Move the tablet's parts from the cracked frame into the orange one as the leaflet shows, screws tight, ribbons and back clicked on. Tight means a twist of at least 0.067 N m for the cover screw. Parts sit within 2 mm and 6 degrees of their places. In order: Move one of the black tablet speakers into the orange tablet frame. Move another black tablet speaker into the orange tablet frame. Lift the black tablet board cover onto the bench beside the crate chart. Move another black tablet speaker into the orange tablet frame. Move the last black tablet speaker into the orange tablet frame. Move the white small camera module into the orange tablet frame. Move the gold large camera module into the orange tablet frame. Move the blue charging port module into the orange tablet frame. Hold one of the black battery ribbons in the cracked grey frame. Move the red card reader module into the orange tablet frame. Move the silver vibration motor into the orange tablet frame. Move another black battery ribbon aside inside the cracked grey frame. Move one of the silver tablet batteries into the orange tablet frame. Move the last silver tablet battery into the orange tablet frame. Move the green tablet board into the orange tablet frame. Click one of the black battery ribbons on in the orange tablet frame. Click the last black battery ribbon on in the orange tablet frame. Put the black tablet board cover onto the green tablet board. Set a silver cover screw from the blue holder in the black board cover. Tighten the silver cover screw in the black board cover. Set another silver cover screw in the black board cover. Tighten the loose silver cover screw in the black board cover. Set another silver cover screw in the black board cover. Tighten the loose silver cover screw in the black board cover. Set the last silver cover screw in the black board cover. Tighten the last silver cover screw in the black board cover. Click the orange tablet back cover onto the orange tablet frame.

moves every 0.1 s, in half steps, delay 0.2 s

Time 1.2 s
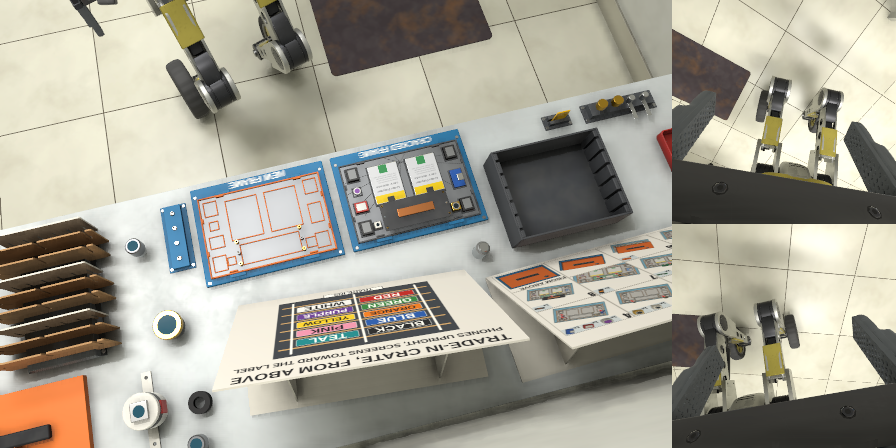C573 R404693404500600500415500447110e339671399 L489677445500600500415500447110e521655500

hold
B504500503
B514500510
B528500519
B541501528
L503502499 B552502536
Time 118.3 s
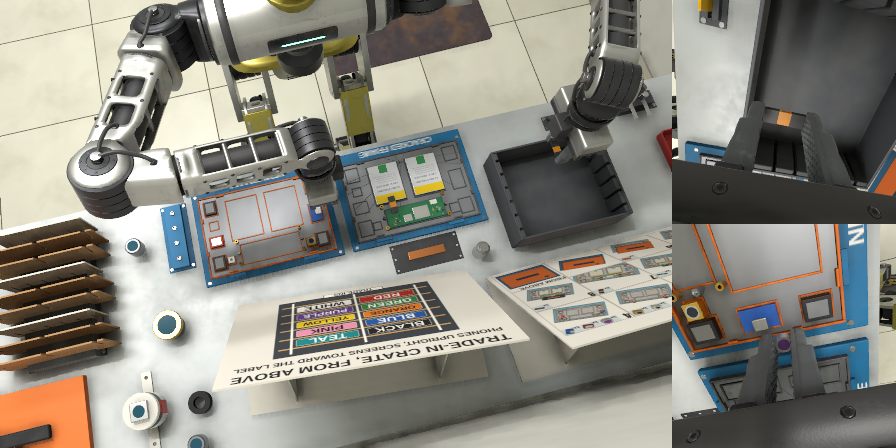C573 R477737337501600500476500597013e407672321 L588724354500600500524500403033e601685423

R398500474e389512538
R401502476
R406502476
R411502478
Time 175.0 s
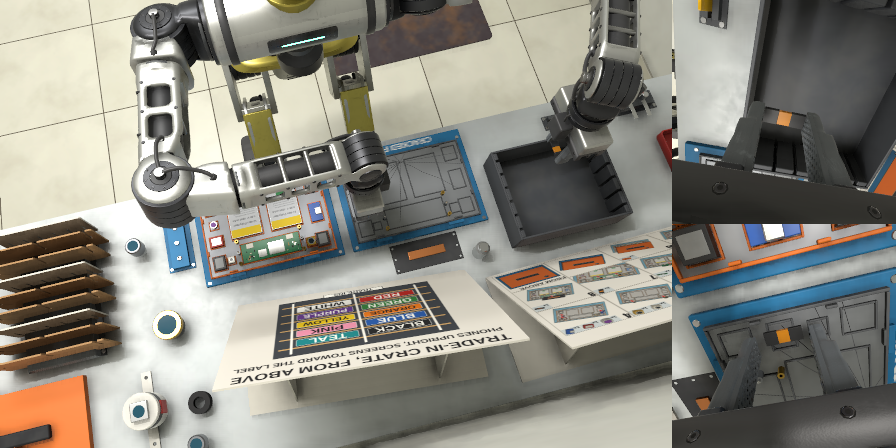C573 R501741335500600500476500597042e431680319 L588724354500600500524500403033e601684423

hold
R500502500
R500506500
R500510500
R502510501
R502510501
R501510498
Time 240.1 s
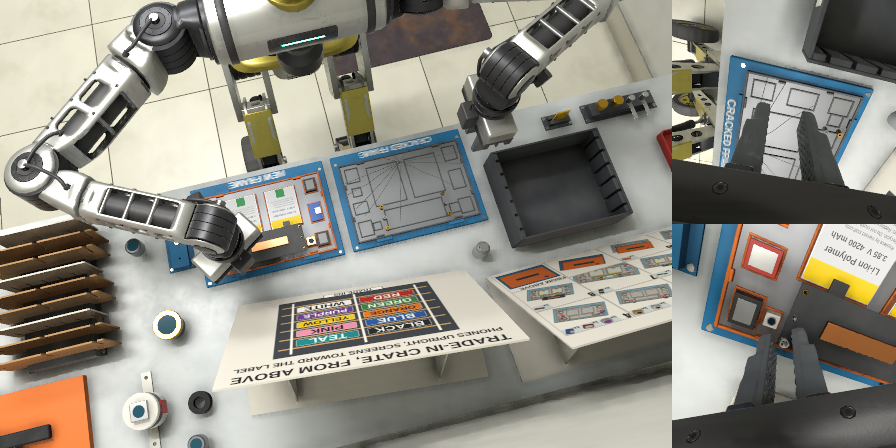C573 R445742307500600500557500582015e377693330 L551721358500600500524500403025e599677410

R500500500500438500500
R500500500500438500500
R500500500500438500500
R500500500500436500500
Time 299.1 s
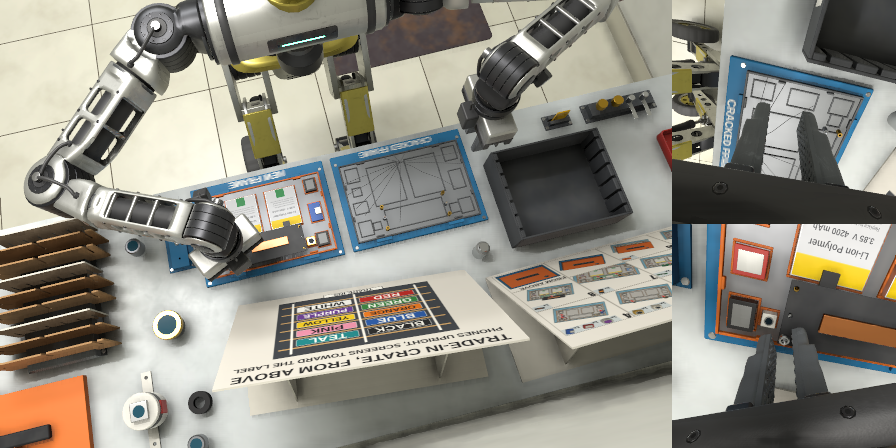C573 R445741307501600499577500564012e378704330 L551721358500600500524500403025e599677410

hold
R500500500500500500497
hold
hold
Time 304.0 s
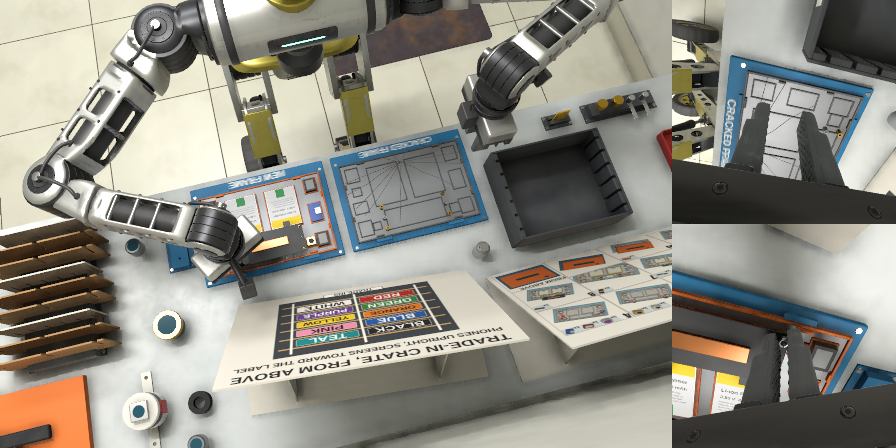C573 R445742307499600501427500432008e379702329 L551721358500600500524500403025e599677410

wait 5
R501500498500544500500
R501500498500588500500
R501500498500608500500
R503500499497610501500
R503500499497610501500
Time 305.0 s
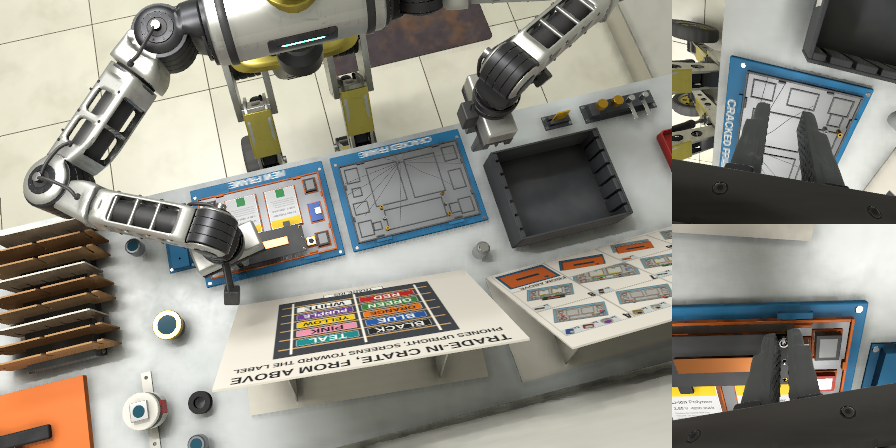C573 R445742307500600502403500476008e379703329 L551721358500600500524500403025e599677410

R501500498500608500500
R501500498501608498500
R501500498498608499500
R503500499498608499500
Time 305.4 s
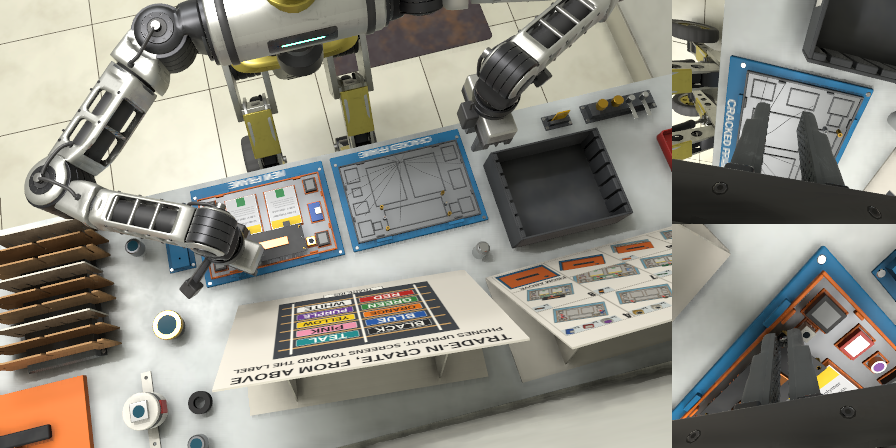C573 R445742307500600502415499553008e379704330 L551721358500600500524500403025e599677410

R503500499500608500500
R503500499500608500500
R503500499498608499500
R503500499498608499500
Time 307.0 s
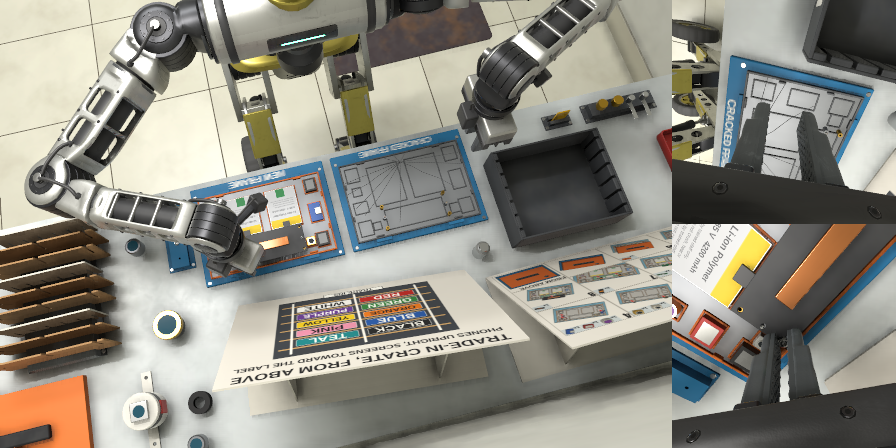C573 R445742307499600499575500434008e379704330 L551721358500600500524500403025e599676410

R503500499498602499500
R503500499498564499500
R503500499500524500500
hold
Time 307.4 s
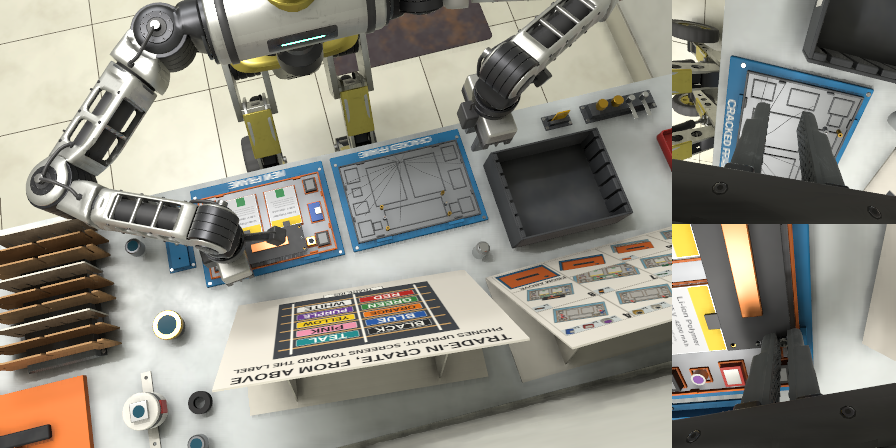C573 R445742307498600499528500404008e379704329 L551721358500600500524500403025e599677410

hold
R500500500500500500500
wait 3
R500500500500500500505
R501500498500498500500
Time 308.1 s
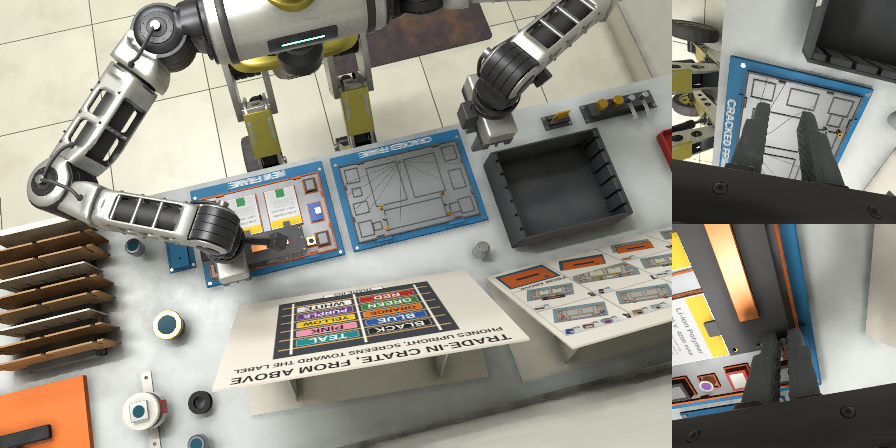C573 R445742307498600500525500403008e380704329 L551721358500600500524500403025e599677410

R501500498498498499500
hold
R499500502500496500500
R499500502500464500500
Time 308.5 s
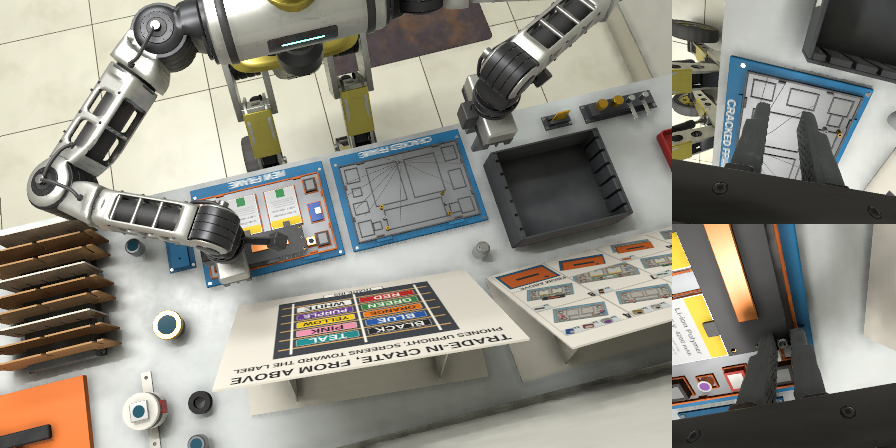C573 R445742307498600499526500403013e380704329 L551721358500600500524500403025e599677410

R500500500500422500500
R500500500500398500500
R500500500500392500500
R500500500500392500500
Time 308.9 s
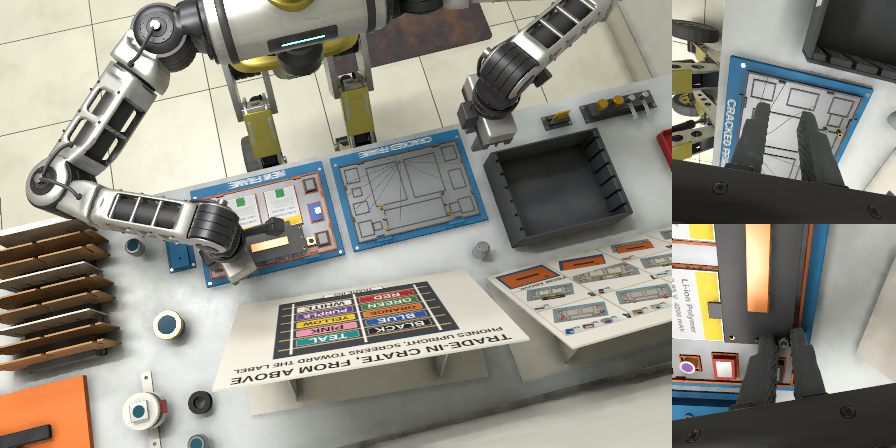C573 R445742307499600499567500426013e379704330 L551721358500600500524500403025e599677410

R501500498500392500500
R503500499500392500500
R500500500500392500500
R499500502500392500500
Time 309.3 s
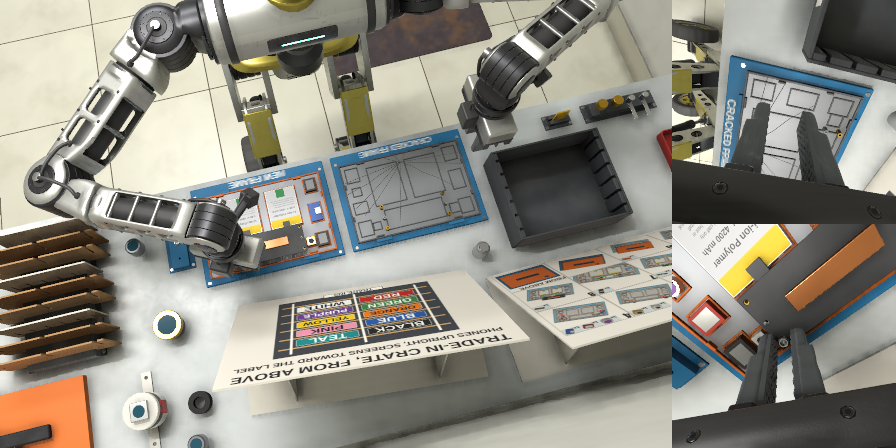C573 R446742307500600498600500497013e379703330 L551721358500600500524500403025e599677410

R500500500500392500500
R500500500500392500500
R500500500500392500500
R500500500500392500500e498492499
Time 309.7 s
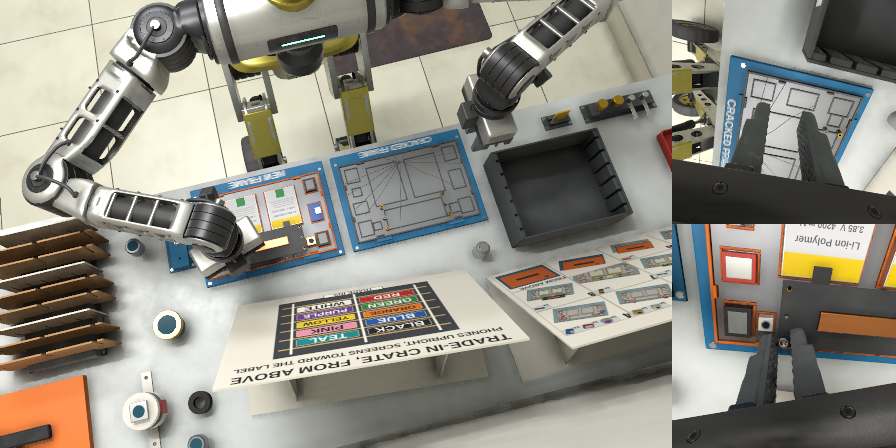C573 R445742307501600499572500570013e378703330 L551721358500600500524500403025e599677410

R500500500500392500500
R500500500500392500500
R499500502500392500500
R501500503500392500500
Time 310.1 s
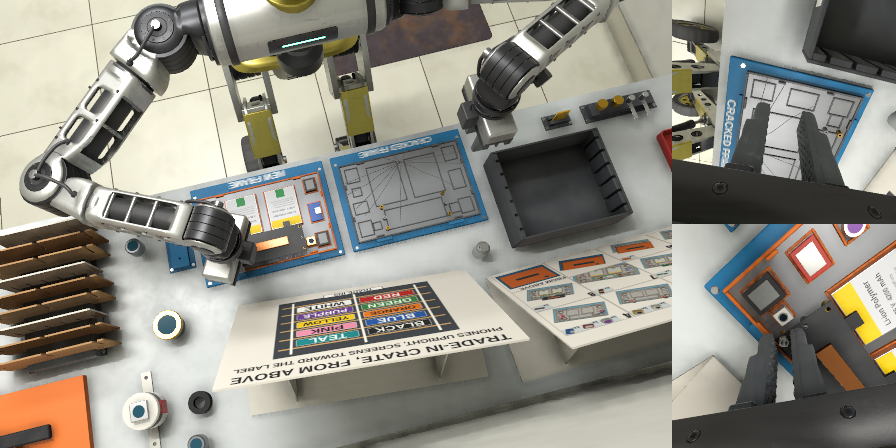C573 R445742307502600500500500600013e378702330 L551721358500600500524500403025e599677410

R499500502500392500500
R500500500500392500500
R500500500500392500500
R500500500500392500500e503492499
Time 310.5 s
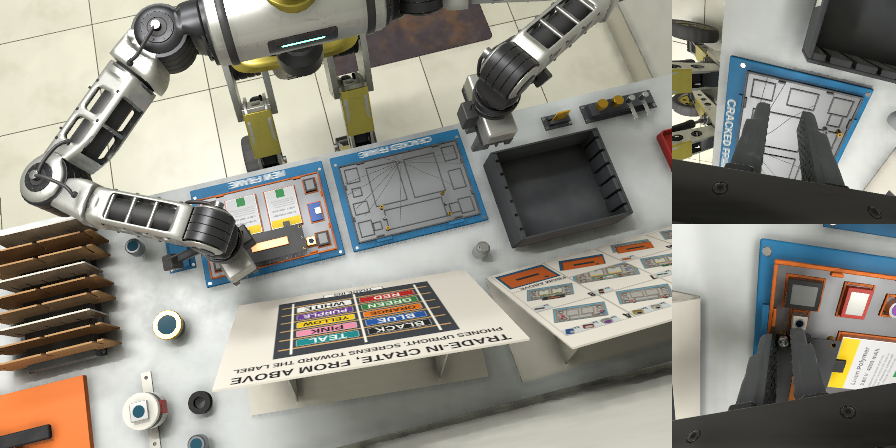C573 R445742307501600501428500570013e378702330 L551721358500600500524500403025e599677410

R500500500500392500500
R500500500500392500500
R500502500500394500500
R501500498500394500500
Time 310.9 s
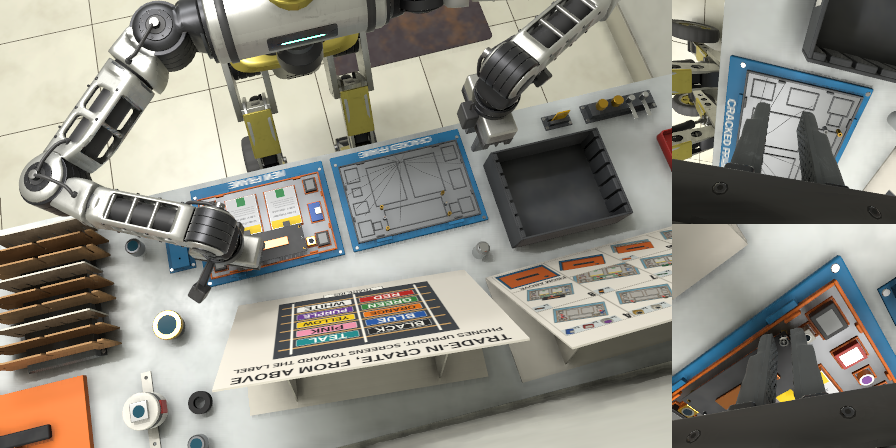C573 R445742307500600502401500487013e378701330 L551721358500600500524500403025e599676410

R500500500500394500500
R500500500500426500500
hold
hold
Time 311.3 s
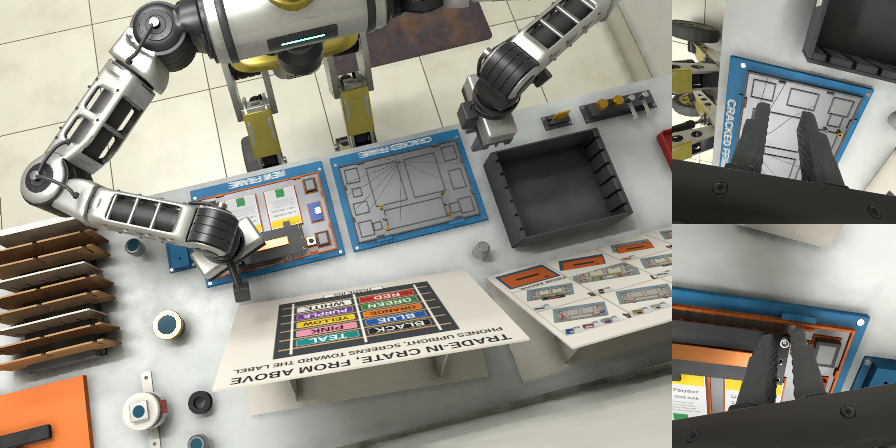C573 R446742307499600501425500433013e379701329 L551721358500600500524500403025e599676410

R500500500500500500500
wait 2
R500500500500500500495
hold
R500500500
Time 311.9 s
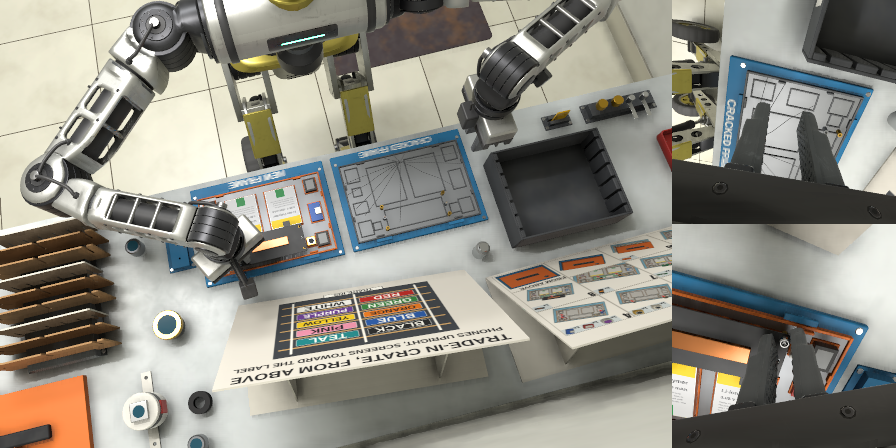C573 R445742307499600501427500432008e379701329 L551721358500600500524500403025e599676410

hold
R500500500500518500497
R500500500500558500507
R500500500500592500500
R500500500500606500500
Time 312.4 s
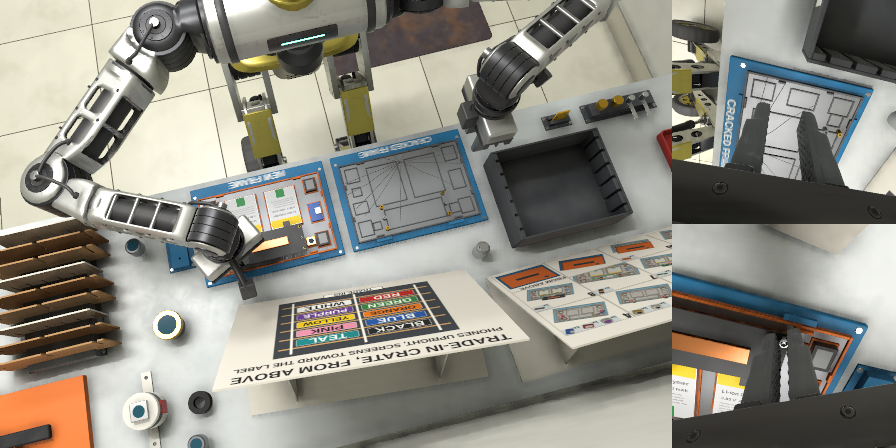C573 R445742307499600501420500440008e379701330 L551721358500600500524500403025e599676410

R500500500500608500500
R500500500500608500500e497496501
R500500500500608500500
R502500501500608500500
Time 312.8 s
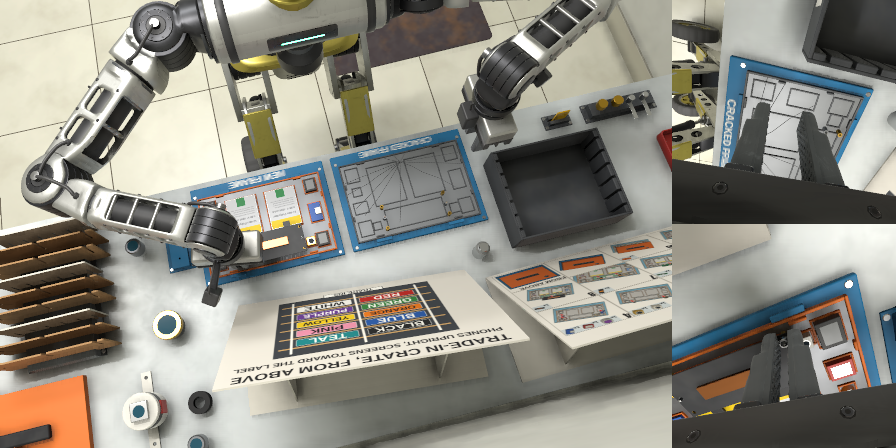C573 R445742307500600502401500513008e378701330 L551721358500600500524500403025e599676410

R502500501500608500500
R502500501500608500500
R502500501500608500500
R502500501500608500500
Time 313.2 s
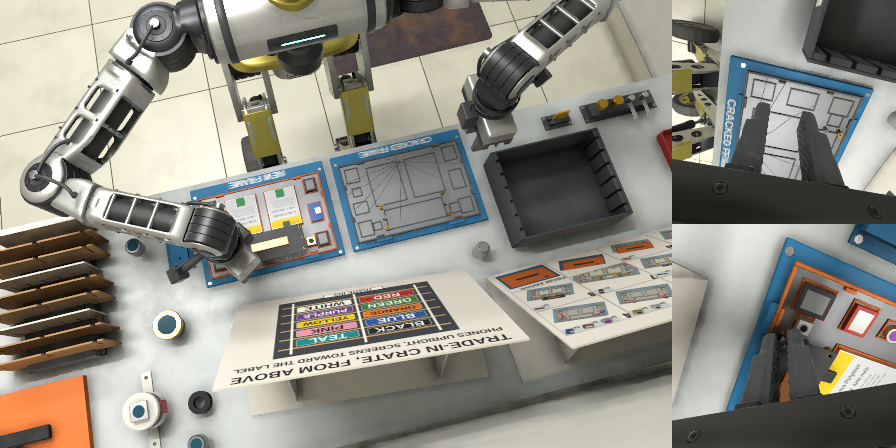C573 R445742307501600501440500580008e378702330 L551721358500600500524500403025e599676410

R502500501500606500500
R501500498498606499500
R501500498498608499500e497496501
R501500498500610500500
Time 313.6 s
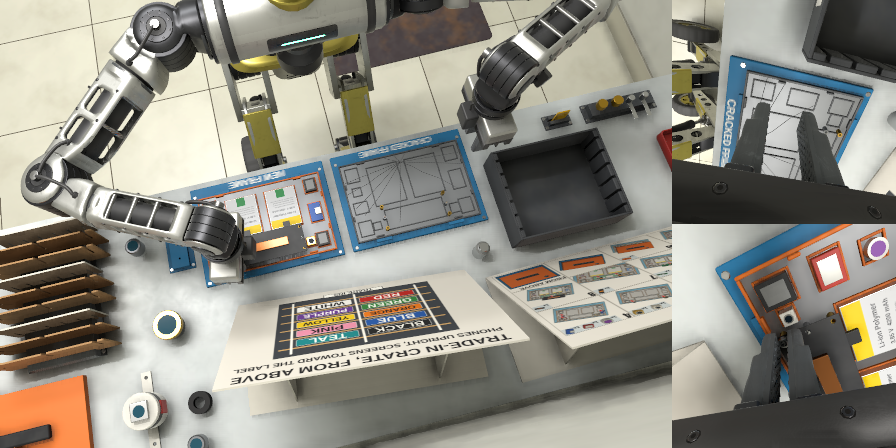C573 R445742307501600500515500599008e378703330 L551721358500600500524500403025e599676410

R501500498500608500500
R501500498498608499500
R501500498498608499500
R501500498500608500500
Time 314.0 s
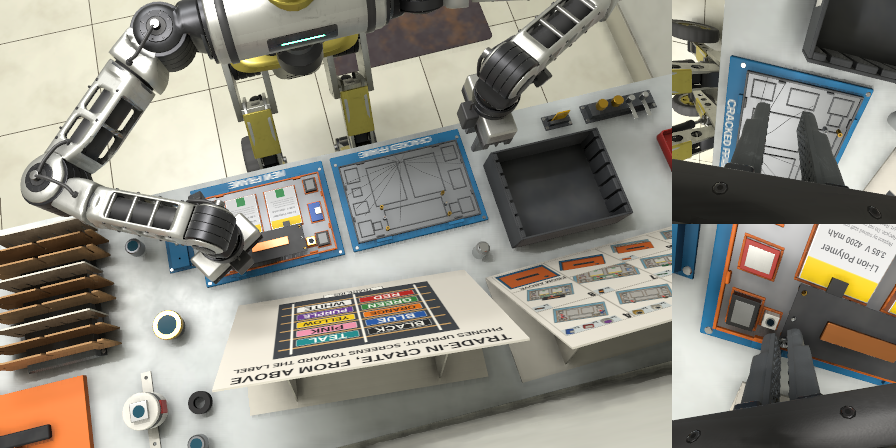C573 R445742307501600499581500558008e378702330 L551721358500600500524500403025e599676410

R501500498500608500500
R501500498500608500500
R501500498498608499500
R501500498498608499500
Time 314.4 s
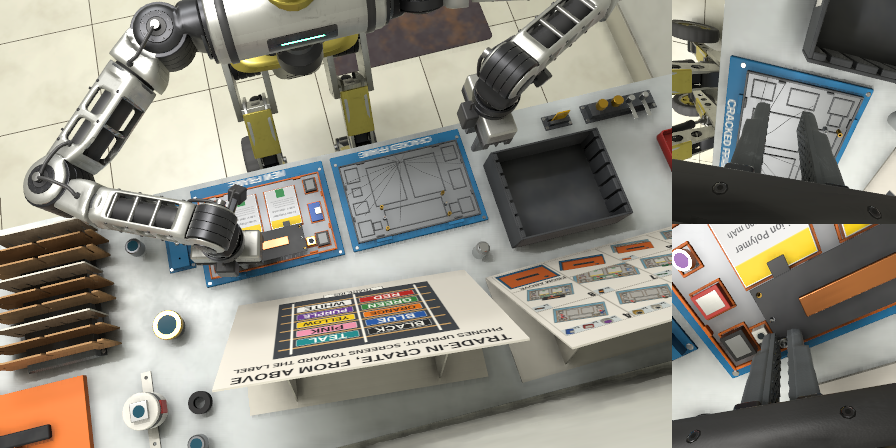C573 R445742307500600499598500482008e379704330 L551721358500600500524500403025e599676410

R501500498500608500500e503498497
R501500498500608500500
R501500498500592500500
R501500498500552500500
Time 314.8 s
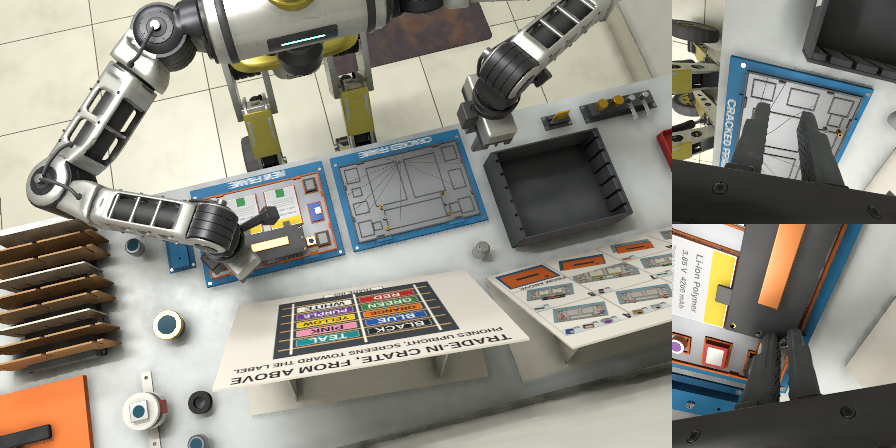C573 R445742307499600499556500417008e379704330 L551721358500600500524500403025e599677410

hold
hold
R501500498498500499514
R501500498498500499505
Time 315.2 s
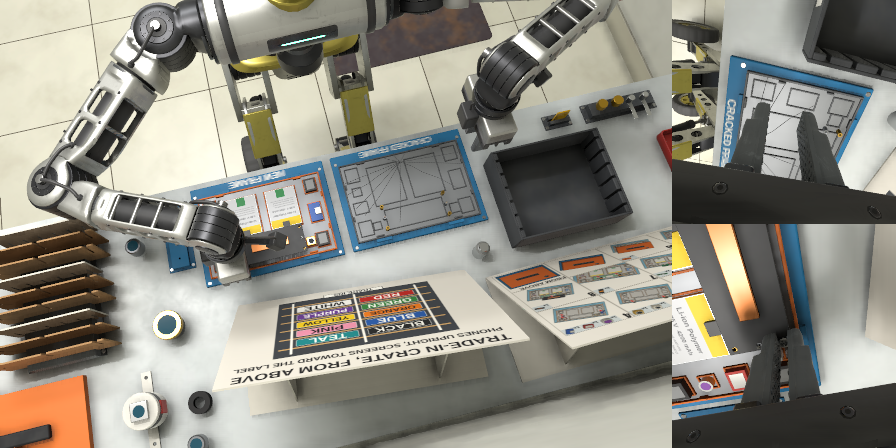C573 R445742307499600500526500403008e380704329 L551721358500600500524500403025e599676410

hold
hold
R499500502500496500500
R500500500500464500500
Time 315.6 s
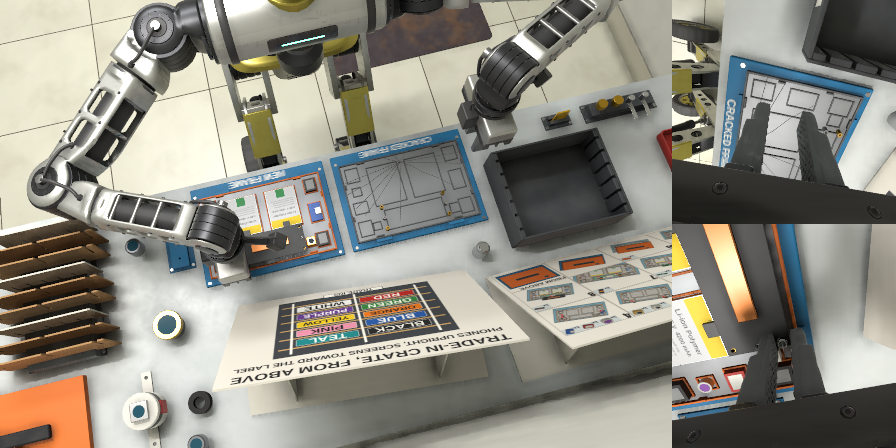C573 R446742307499600499525499403013e379704330 L551721358500600500524500403025e599676410

R500500500500422500500
R500500500499398502500
R500500500499392502500
R500500500500392500500
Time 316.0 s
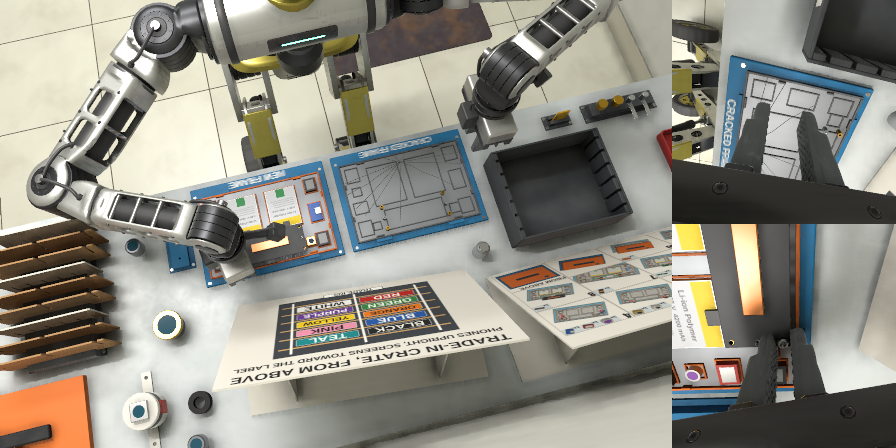C573 R446742307499600499559500420013e379704330 L551721358500600500524500403025e599676410

R500500500500392500500
R500500500500392500500
R501500498500392500500
R501500498500392500500
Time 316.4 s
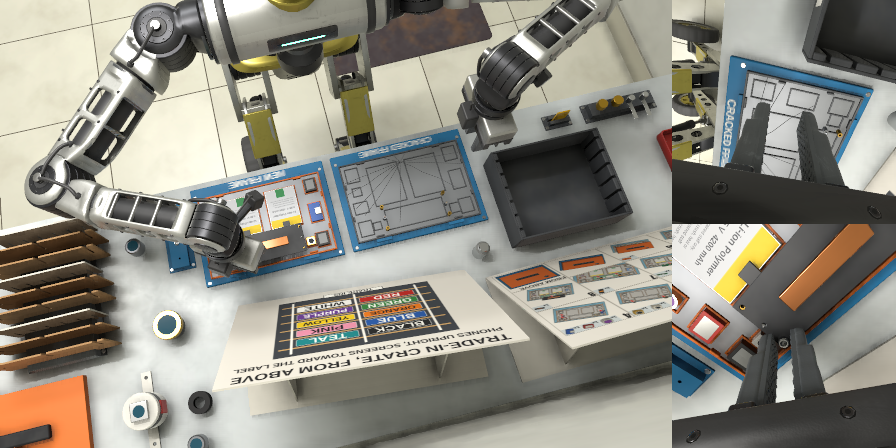C573 R445742307500600498599500487013e379703330 L551721358500600500524500403025e599676410

R500500500500392500500
R499500502500392500500e497490501
R499500502500392500500
R500500500500392500500
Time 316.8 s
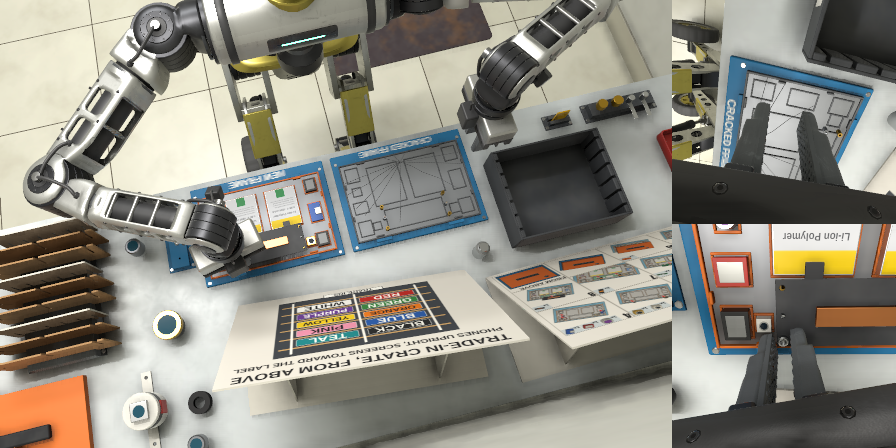C573 R445742307501600499579500562013e378702330 L551721358500600500524500403025e599676410

R500500500500392500500
R500500500500390500500
R500500500500392500500
R500500500500392500500
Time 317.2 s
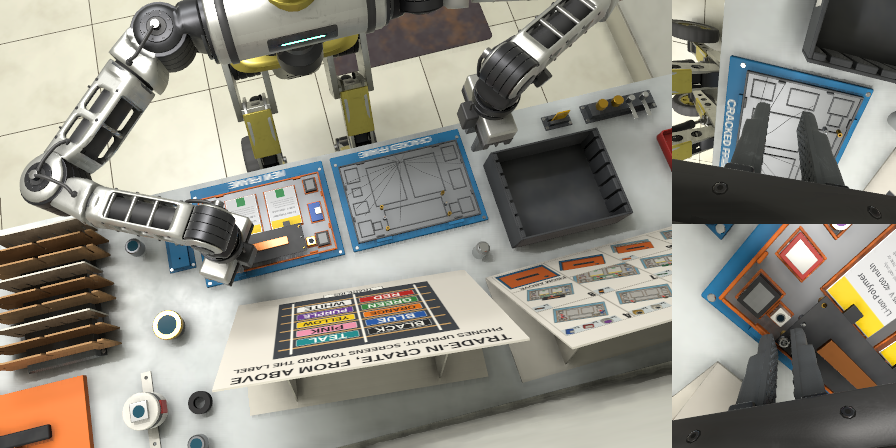C573 R445742307502600500500500600013e378702330 L551721358500600500524500403025e599676410

R500500500500392500500
R500500500500392500500
R500500500500392500500
R500500500500392500500
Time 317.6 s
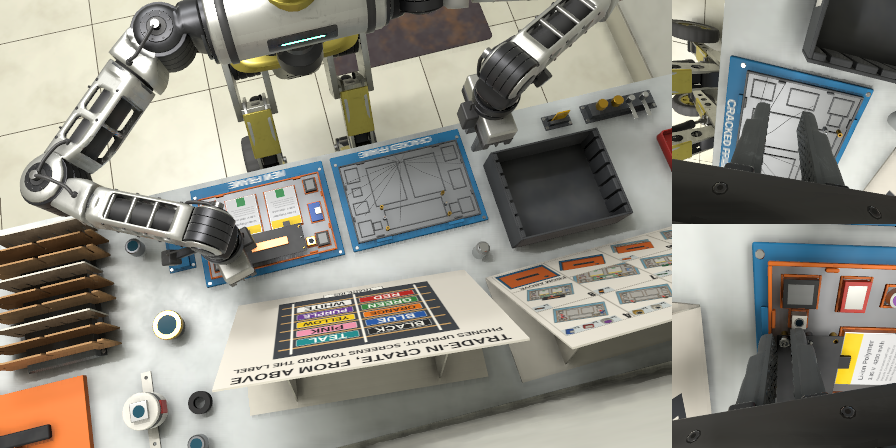C573 R445742307501600501436500577013e378702330 L551721358500600500524500403025e599676410

R500500500500392500500
R500500500500392500500
R500500500500392500500
R500500500500392500500e501490498
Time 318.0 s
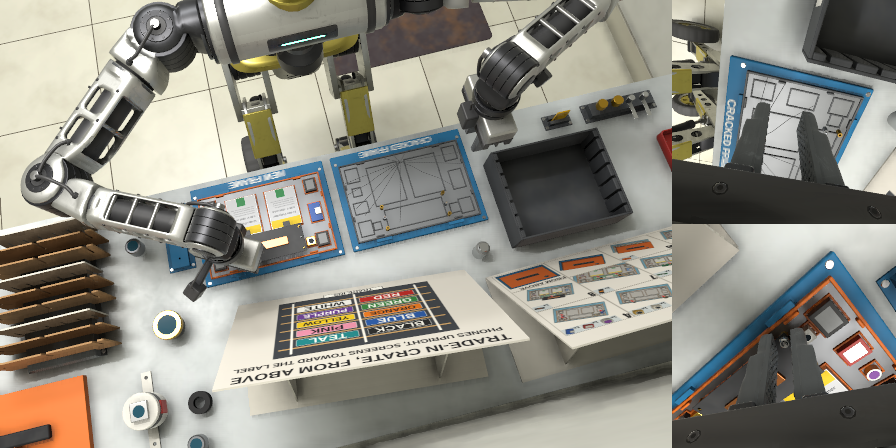C573 R446742307500600502400500507013e379702330 L551721358500600500524500403025e599676410

R500500500500394500500
R498500499500428500500
R500500500499470502500
R500500500
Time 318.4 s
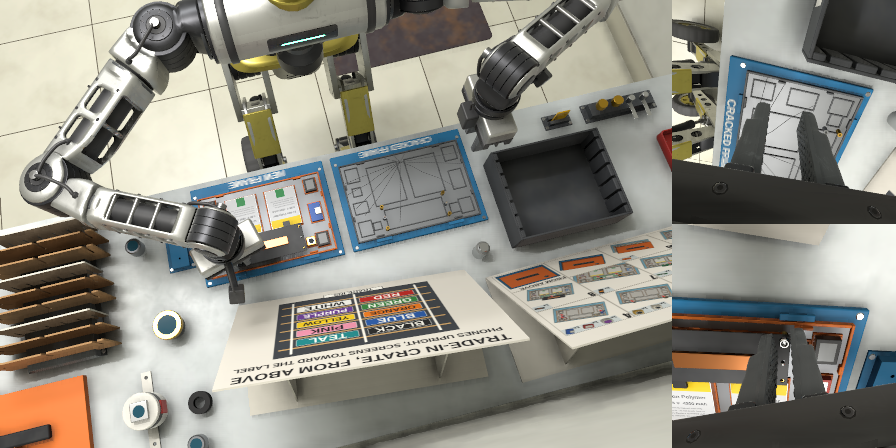C573 R446742307499600501423500436013e379700329 L551721358500600500524500403025e599676410

R500500500500500500500
hold
hold
R500500500500500500495
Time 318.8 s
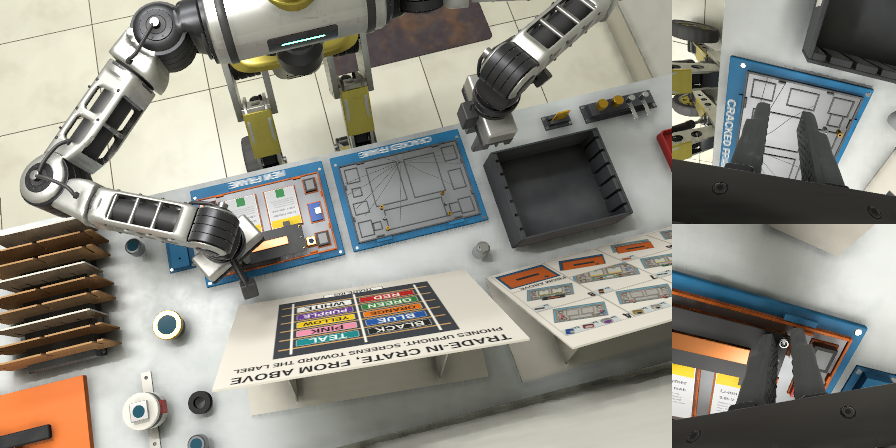C573 R445742307499600501427500431013e379700329 L551721358500600500524500403025e599676410

hold
R500500500500504500500
R500500500500536500500
R499500502500578500497
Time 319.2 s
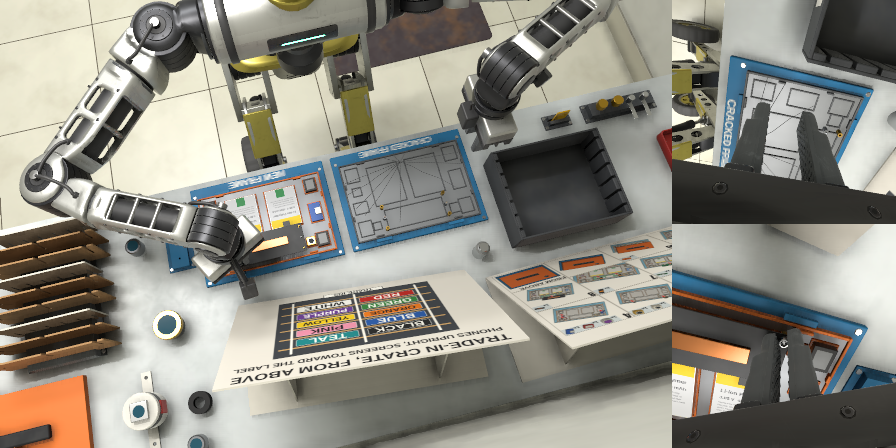C573 R445742307499600501427500431009e379700329 L551721358500600500524500403025e599676410

R499500502500602500507
R499500502500608500500
R499500502500608500500
R500498500500608500500
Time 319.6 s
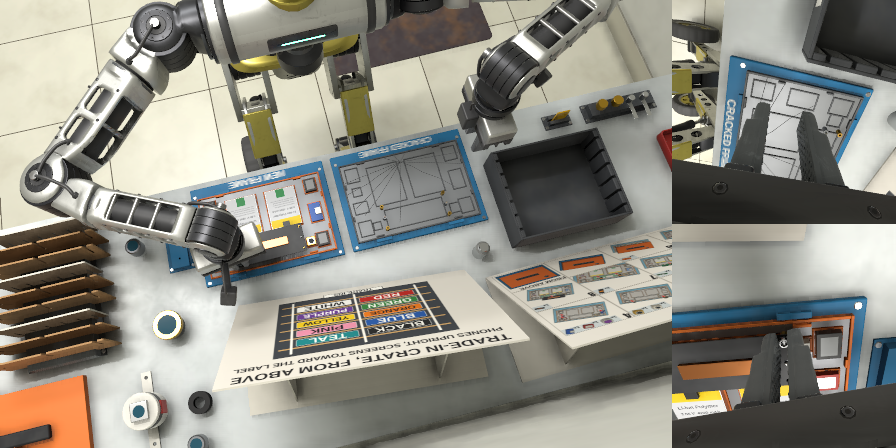C573 R445742307500600501402500482008e378701330 L551721358500600500524500403025e599676410

R500498500500608500500
R500500500500608500500
R500500500500608500500e497496501
R500500500500606500500
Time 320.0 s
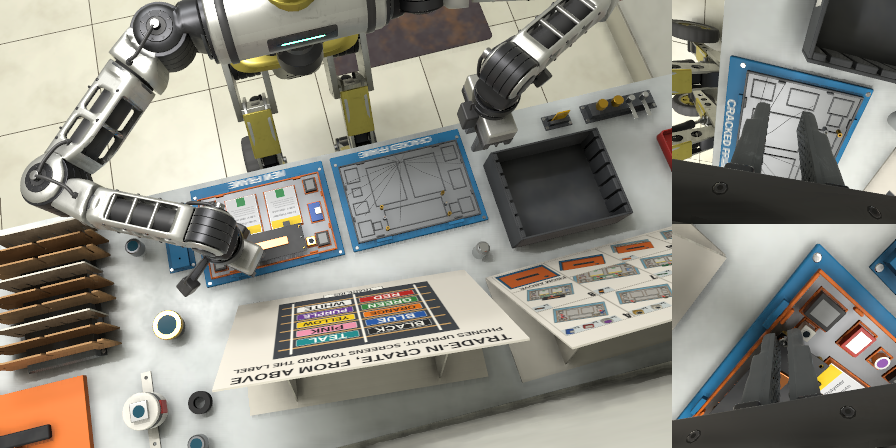C573 R445742307501600501419500558009e378702330 L551721358500600500524500403025e599676410

R500500500500584500500
R500500500500556500500
R500500500500540500500
R500500500500536500500
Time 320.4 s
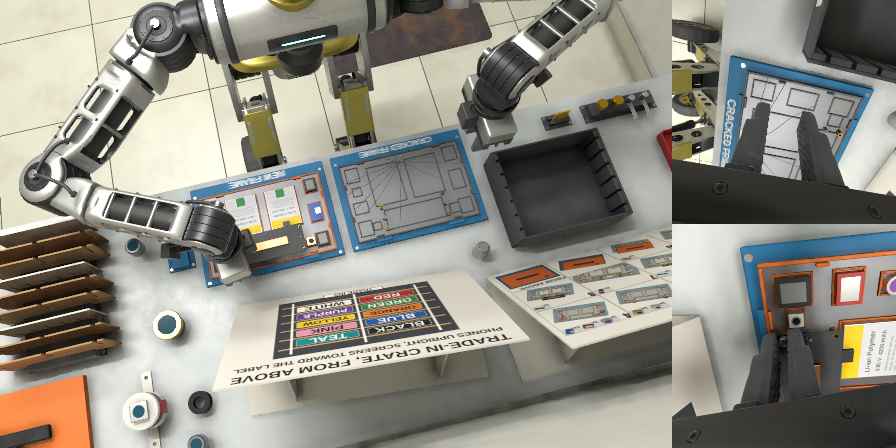C573 R445742307501600500473500596009e378702330 L551721358500600500524500403025e599676410

R500500500500536500500
R500500500500538500500
R500500500500558500500
R500500500500586500500
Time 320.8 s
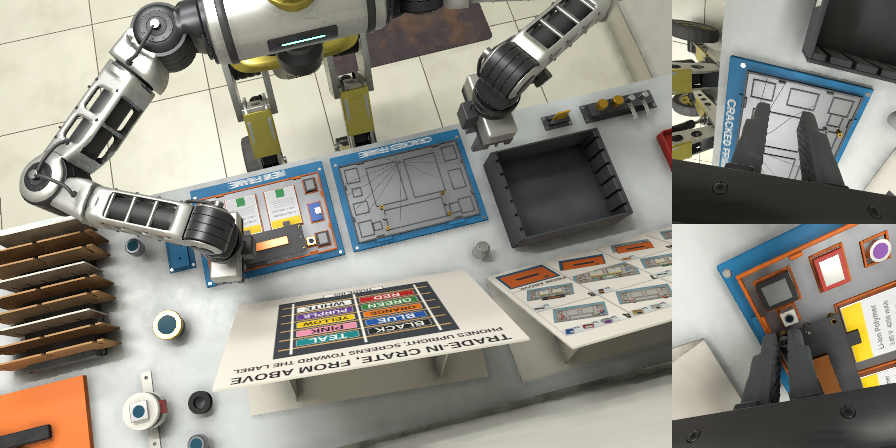C573 R445742307502600500500500600008e378702330 L551721358500600500524500403025e599676410

R500500500500604500500
R501500498500606500500
R501500498500584500500
R500500500500556500500
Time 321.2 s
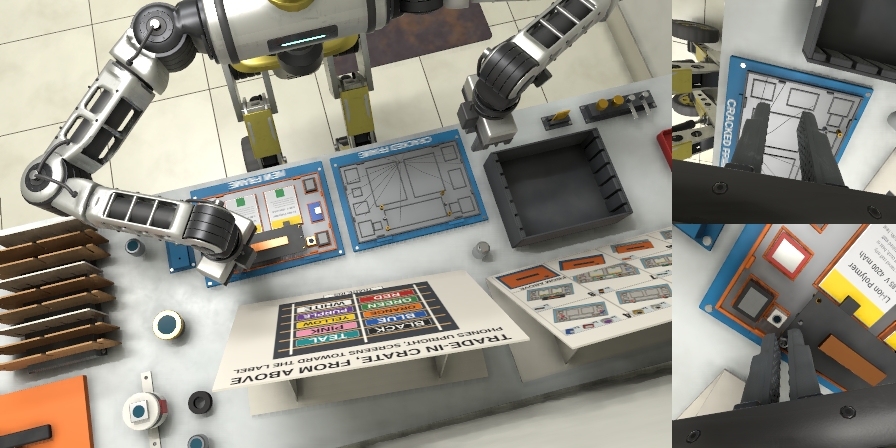C573 R445742307501600499560500580009e378703330 L551721358500600500524500403025e599676410

R498500499500540500500
R500500500500536500500
R500500500500536500500e498494499
R500500500500538500500
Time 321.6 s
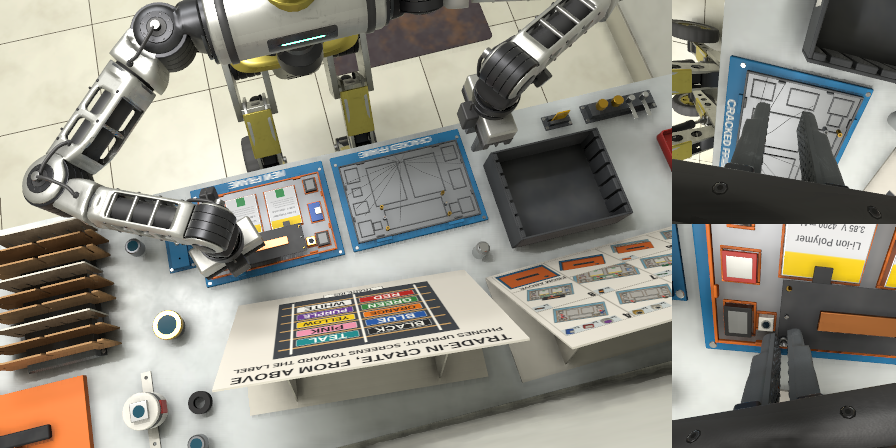C573 R445742307501600499587500549009e378703330 L551721358500600500524500403025e599676410

R500500500500560500500
R500500500500588500500
R500500500500604500500
R500500500500606500500
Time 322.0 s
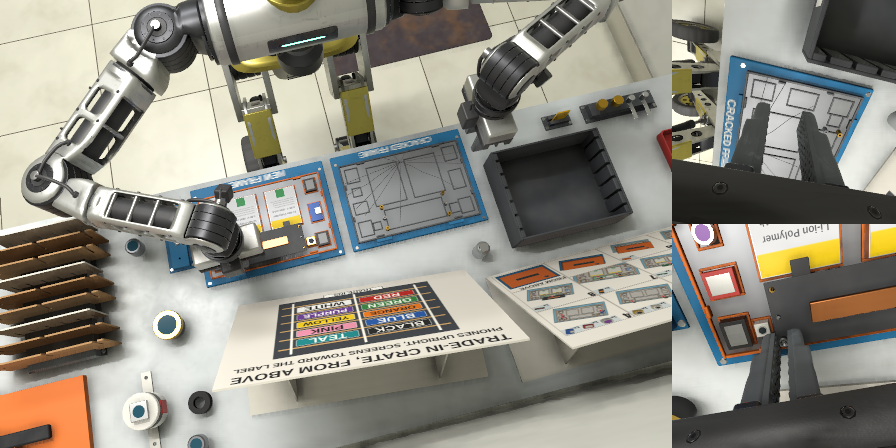C573 R445742307500600498599500512009e378703330 L551721358500600500524500403025e599677410

R500500500500584500500
R500500500500556500500
R500500500500540500500
R500500500500536500500
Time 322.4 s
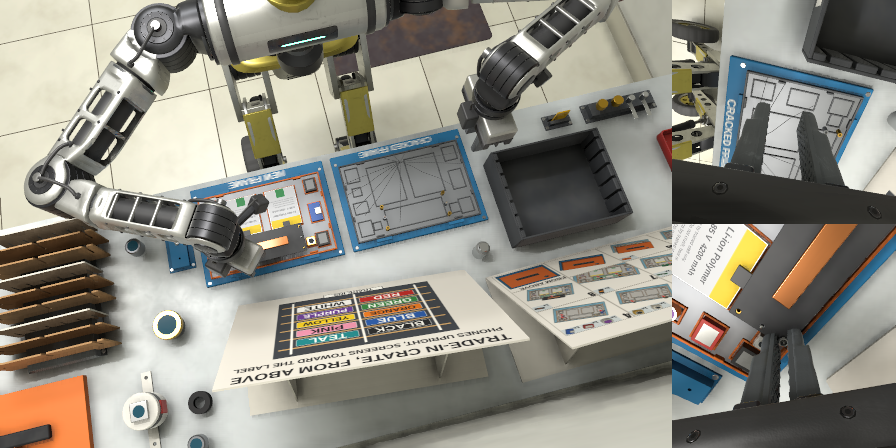C573 R445742307499600498585500447009e379704330 L551721358500600500524500403025e599677410

R500500500500536500500
R500500500500536500500
R500500500500558500500
R500500500500584500500
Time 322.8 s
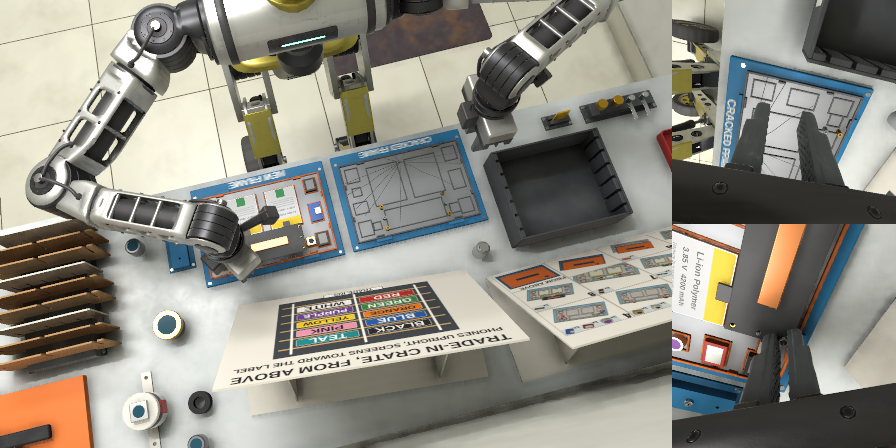C573 R445742307499600499567500426009e379704330 L551721358500600500524500403025e599677410

R502500501500568500500
R503500499500530500500
hold
R501500498
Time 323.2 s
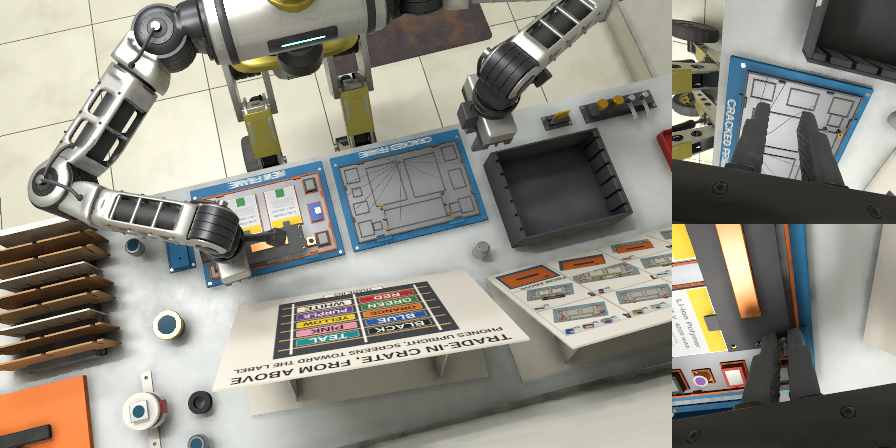C573 R445742307498600500527500404009e380705329 L551721358500600500524500403025e599677410

R501500498499500497514
R501500498499500497505
hold
hold
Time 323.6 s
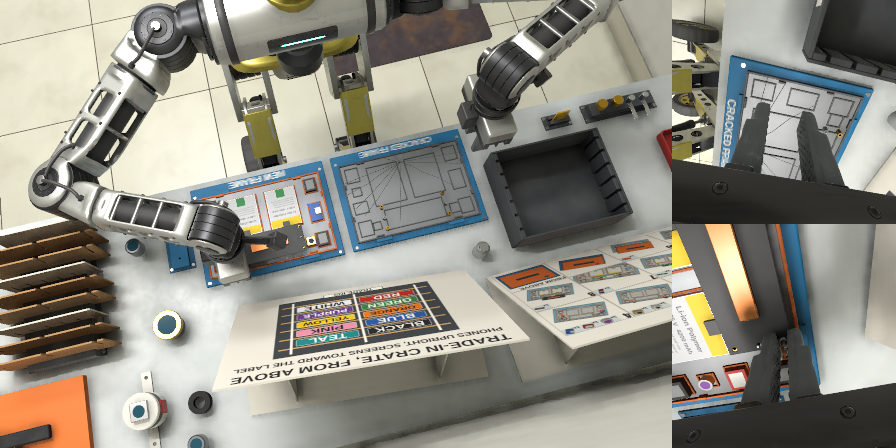C573 R445742307499600499526500403021e380705329 L551721358500600500524500403025e599677410

R499500502500496500500
R500500500500464500500
R500500500500422500500e497490501
R500500500499398502500
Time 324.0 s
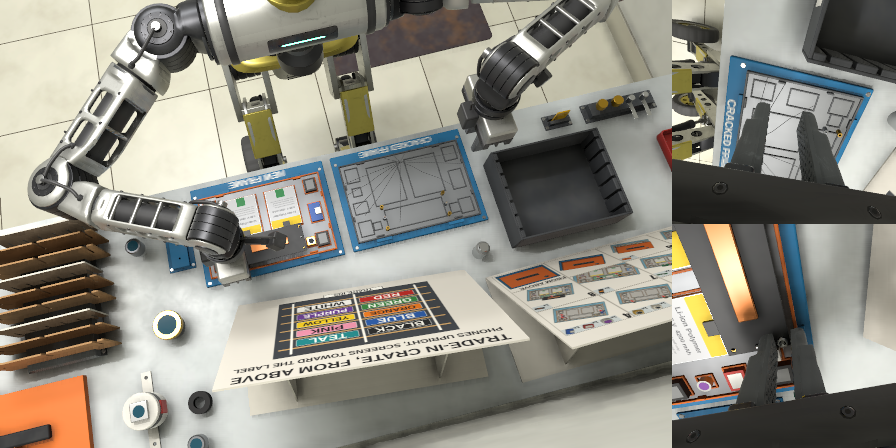C573 R445742307499600499530500405013e379705330 L551721358500600500524500403025e599677410

R500500500500392500500
R500500500500392500500
R500500500500392500500
R500500500500392500500
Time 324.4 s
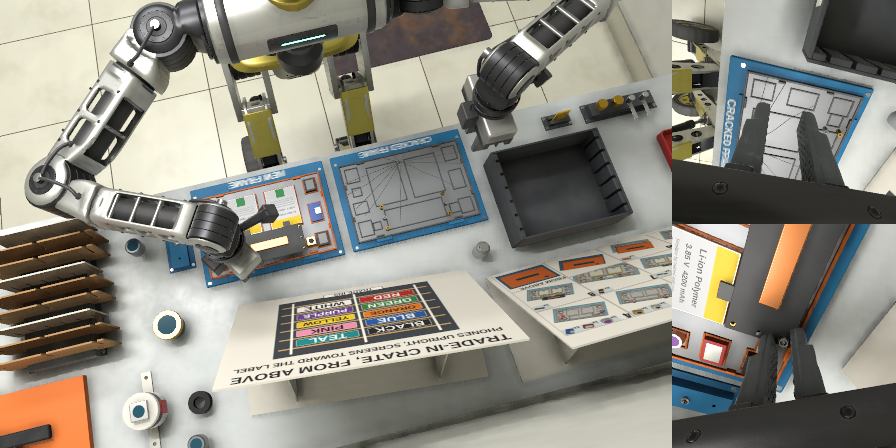C573 R445742307499600499591500458013e379703330 L551721358500600500524500403025e599676410

R500500500500392500500
R500500500500392500500
R500500500500392500500
R500500500500392500500
